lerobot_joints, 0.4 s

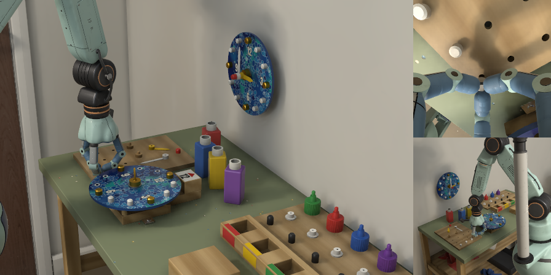R joints -16 28 131 -9 13 91, 329 102 28, 0 0 -100, 40 -92 0, 7, tips 0 -12 132, 9 5 133, -10 6 132. Torso joints 278. Base. Camera -145 -1325 779, 43 81 -41, 88 -47 1
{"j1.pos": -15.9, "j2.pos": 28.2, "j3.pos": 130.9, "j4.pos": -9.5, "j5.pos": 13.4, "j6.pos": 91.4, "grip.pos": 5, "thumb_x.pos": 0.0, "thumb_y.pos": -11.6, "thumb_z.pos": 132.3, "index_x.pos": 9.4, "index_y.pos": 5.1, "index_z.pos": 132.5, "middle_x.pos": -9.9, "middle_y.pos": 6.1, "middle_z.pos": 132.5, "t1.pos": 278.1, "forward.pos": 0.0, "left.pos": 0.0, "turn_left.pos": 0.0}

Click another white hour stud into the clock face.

{"j1.pos": -11.9, "j2.pos": 17.1, "j3.pos": 134.9, "j4.pos": -4.7, "j5.pos": 20.1, "j6.pos": 82.6, "grip.pos": 0, "thumb_x.pos": 0.0, "thumb_y.pos": -6.1, "thumb_z.pos": 129.3, "index_x.pos": 2.4, "index_y.pos": 1.1, "index_z.pos": 127.5, "middle_x.pos": -2.5, "middle_y.pos": 0.9, "middle_z.pos": 127.0, "t1.pos": 278.2, "forward.pos": 0.0, "left.pos": 0.0, "turn_left.pos": 0.0}
